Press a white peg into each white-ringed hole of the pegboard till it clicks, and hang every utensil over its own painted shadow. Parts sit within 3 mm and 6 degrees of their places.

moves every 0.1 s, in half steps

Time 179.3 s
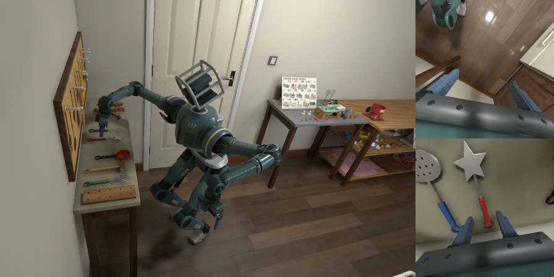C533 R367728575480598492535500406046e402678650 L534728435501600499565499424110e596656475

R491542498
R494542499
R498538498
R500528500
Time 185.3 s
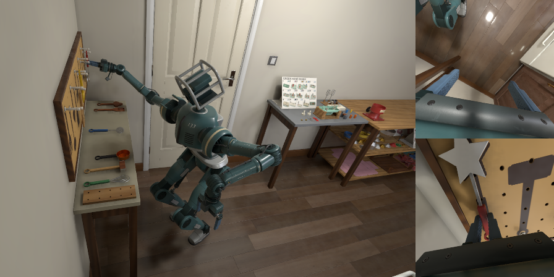C533 R314655678407479469532501405015e427702674 L534728435501600499565499424110e596656475

hold
hold
R500502500500500500523
hold
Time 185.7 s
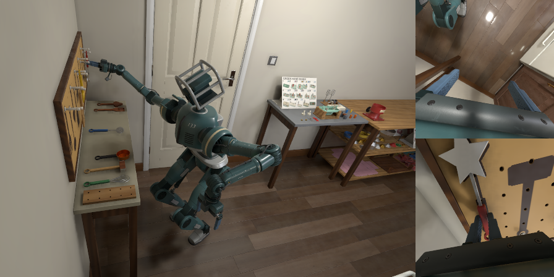C533 R313655677407479469532501405017e427703674 L534728435501600499565499424110e596656475

hold
hold
hold
hold
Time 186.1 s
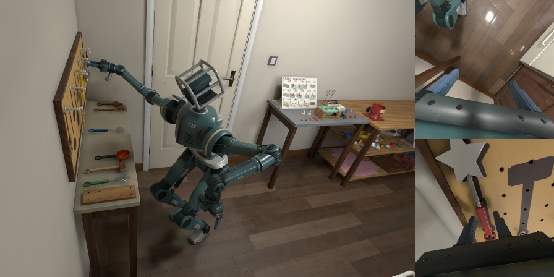C533 R313655678407479469532501405038e427703674 L534728435501600499565499424110e596656475

hold
hold
hold
hold
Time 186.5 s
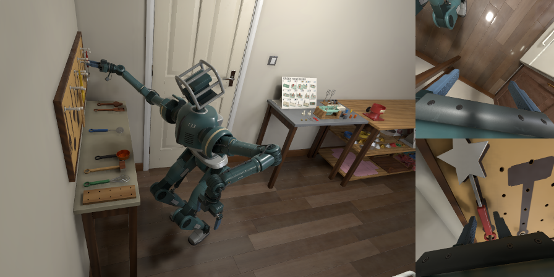C533 R313655678407479469532501405038e427703674 L534728435501600499565499424110e596656475

hold
hold
hold
hold
